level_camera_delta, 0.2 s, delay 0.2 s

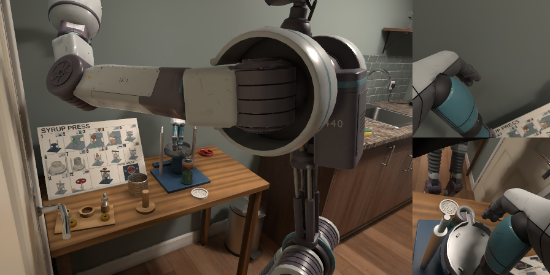R -88 517 1232, 4 100 1, 4 0 -100, 119, tips 21 -18 150, 29 128 154, 6 134 153. L -467 87 1133, 0 100 -1, 56 -1 -83, 119, tips 21 14 152, 30 -130 154, 6 -130 154. Base. Camera 705, 3 37 93, 100 -8 0

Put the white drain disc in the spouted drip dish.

R507474461501524501485t500514504i500488501m500486502 L500500500t500500500 B500500500
